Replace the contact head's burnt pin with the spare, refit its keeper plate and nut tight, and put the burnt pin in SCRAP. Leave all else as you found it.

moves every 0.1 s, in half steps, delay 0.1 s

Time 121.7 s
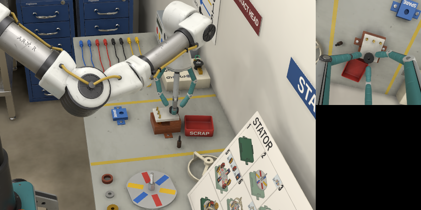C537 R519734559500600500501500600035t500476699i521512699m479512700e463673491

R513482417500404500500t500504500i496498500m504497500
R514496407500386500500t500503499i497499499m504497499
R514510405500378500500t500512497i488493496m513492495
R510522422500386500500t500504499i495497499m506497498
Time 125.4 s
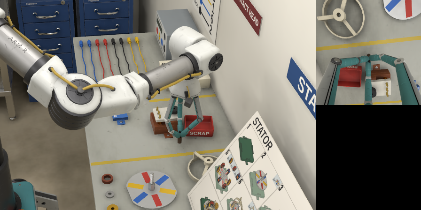C537 R524740536500600500409500542001t500495699i507504699m492504699e461665473

R552434580
R563478599
R562512597
R544536569
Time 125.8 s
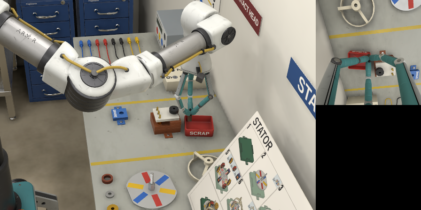C537 R530727545500600500409500542001t500495699i507504699m492505699e469660484

R523540539
R509530515
hold
hold
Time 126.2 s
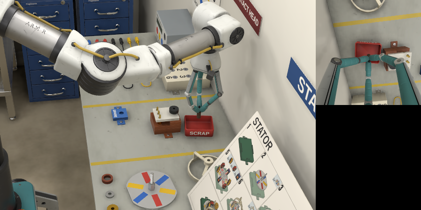C537 R538733556499600500409499542001t500495699i507504699m492505699e472661496

hold
hold
R498510501
R498524501
